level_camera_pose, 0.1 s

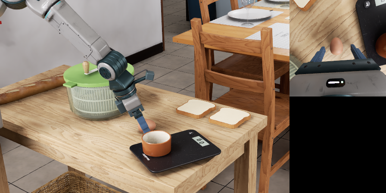R -42 665 1351, 35 93 9, 23 0 -97, 85. Camera 689, -2 39 92, 100 6 0
R490666588535593509523500403085

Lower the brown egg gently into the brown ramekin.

R489666588536593508523500403085
